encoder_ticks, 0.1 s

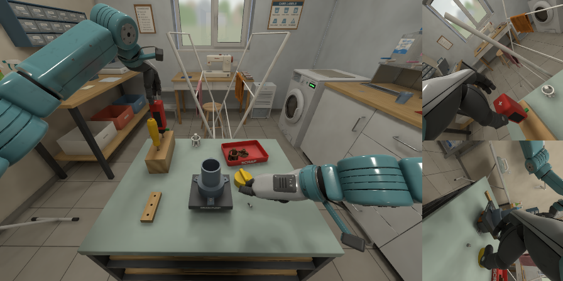R joints 132 60 -124 141 57 -30 11, 438 -121 939, 47 5 -88, 14 98 13, 16, tips 17 24 107, 17 66 108, 7 44 74. L joints 112 20 -66 53 58 -84 32, 722 200 1106, 5 1 -100, -100 -6 -5, 64, tips 15 -7 125, 24 -87 126, 6 -86 126. Torso joints 212. Base. Head 0 35. Camera 197 0 1283, 82 0 -57, 0 -100 0
3545,2732,639,3650,2697,1708,2175,16,17,24,107,17,66,108,7,44,74,3325,2276,1297,2654,2708,1093,2408,64,15,-7,125,24,-87,126,6,-86,126,212,0,0,2048,2047,2447

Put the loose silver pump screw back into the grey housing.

3563,2736,590,3613,2868,1798,1852,13,17,26,106,17,64,108,7,44,74,3323,2276,1296,2656,2707,1093,2409,64,15,-7,124,24,-87,126,6,-87,125,213,0,0,2048,2047,2447
